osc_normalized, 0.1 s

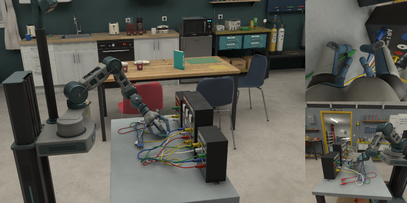R 582 147 33, 60 -48 -64, -8 -84 54, 38, tips 0 -28 158, 28 0 157, 0 28 157, -28 0 158. Base. Camera 348 -1524 862, 9 93 -35, 99 -11 -3

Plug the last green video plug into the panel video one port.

[0.001, -0.004, -0.011, 0.000, 0.000, 0.000, 0.53, 0.000, 0.000, 0.000, 0.000, 0.000, 0.000, 0.000, 0.000, 0.000, 0.000, 0.000, 0.000, 0.000, 0.000, 0.000]
